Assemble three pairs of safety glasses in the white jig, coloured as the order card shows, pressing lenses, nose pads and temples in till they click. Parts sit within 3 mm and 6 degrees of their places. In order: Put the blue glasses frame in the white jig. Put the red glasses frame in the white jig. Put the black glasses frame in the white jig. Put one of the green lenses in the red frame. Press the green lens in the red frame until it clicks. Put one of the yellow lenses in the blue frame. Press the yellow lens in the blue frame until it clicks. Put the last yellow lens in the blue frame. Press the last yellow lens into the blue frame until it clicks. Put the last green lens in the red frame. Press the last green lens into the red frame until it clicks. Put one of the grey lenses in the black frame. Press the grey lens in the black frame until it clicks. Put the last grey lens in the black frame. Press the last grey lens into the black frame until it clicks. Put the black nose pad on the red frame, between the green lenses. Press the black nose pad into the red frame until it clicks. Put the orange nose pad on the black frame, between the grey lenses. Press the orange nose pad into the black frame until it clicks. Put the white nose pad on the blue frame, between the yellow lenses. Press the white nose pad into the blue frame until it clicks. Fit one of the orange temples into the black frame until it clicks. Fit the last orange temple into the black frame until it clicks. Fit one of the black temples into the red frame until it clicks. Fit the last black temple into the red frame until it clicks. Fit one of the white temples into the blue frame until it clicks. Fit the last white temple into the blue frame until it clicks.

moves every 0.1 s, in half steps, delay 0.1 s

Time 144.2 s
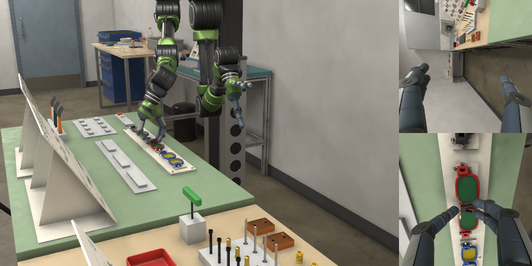C518 R454637640504600508587492548028t500478645i512523647m488522647e464571730 L535596597523531408492595530126t500575645i512426647m488426647e508621704

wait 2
R503490505
R508484509497502502500
R520482515492506506500
R531486520487510509500
R530498518487510506500
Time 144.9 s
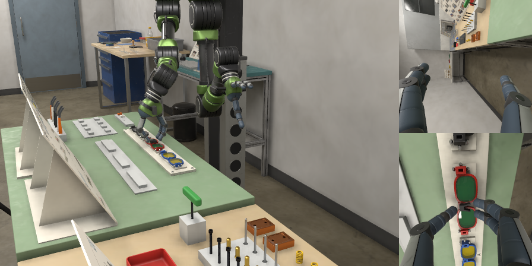C518 R455635640503600506588494547030t500476645i512523647m488523647e465574732 L535596597523531408492595530126t500575645i512426647m488426647e508621704

R520510515491506504500
R511518509
R506522505
R505522507t500502501
R505522507t500502501
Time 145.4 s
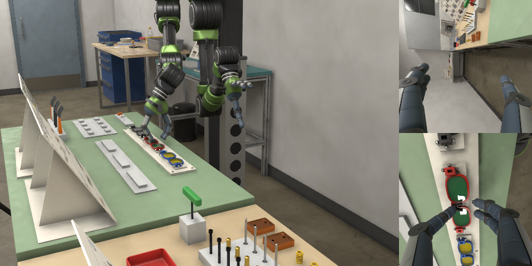C518 R458635642499600499590501543031t500474645i512523647m488523647e467581736 L535595597523531408492595530126t500575645i512426647m488426647e508621704

R505520507503500498500t500503501
hold
Rt500503501
Rt500503501
R505516507
R506508508t500504501
R502494513t500501501i500502500m500502500
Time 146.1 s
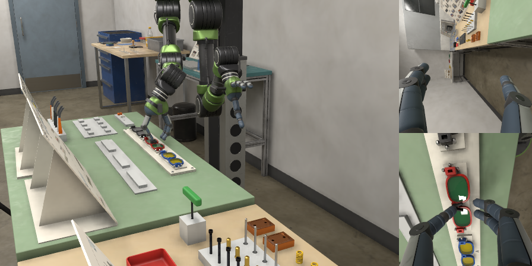C518 R458635642498600498590502543031t500475646i512523647m488523647e467581736 L535596597523531408492595530126t500575645i512426647m488426647e508621704

R495476525
R483460546m500502500
R468452573t500503499
R455458597t500501499
R447472614t500499499
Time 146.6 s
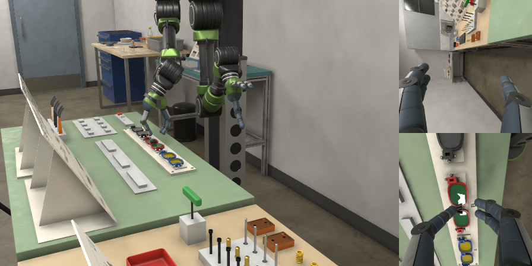C518 R455629650500600499590500543032t500476646i512525647m488525647e465591745 L535596597523531408492595530126t500575645i512426647m488426647e508621704

R442482620
R441488623
R440492624t500499500
R441494626
R439496627
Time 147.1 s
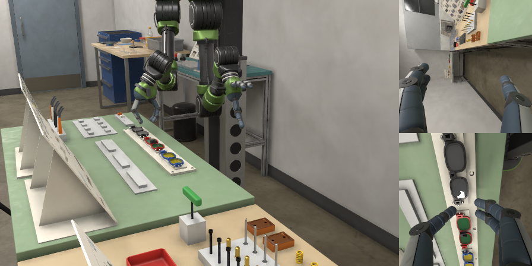C518 R443626674500600499590500543034t500474646i512525647m488525647e459607763 L535596597523531408492595530126t500575645i512426647m488426647e508621704

R441498626
R440500624501498502500
R440500624
R440502624
R441502626
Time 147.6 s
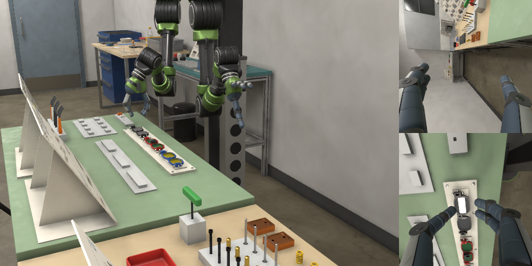C518 R430625700500600499590500544034t500474646i512525647m488525647e456616783 L535596597523531408492595530126t500575645i512426647m488426647e508621704

R441504626
R441506626
R441508623
R441510623
R441512623
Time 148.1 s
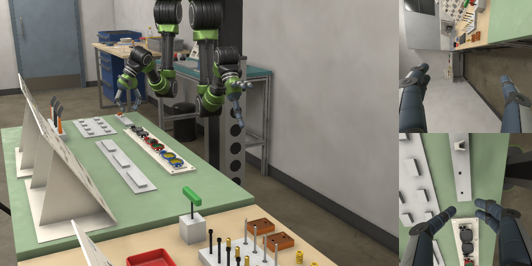C518 R417627726500600499590500544034t500474646i512525647m488525647e457620803 L535596597523531408492595530126t500575645i512426647m488426647e508621704

R442514625
R445518621
R449524613
R455528594
R468526570
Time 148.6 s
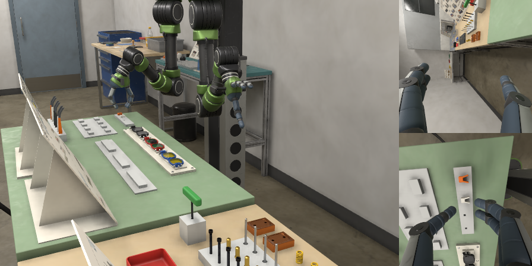C518 R406630749500600499590500544034t500474646i512525647m488525647e463621816 L535596597523531408492595530126t500575645i512426647m488426647e508621704

R480520545
R491512523
hold
hold
hold
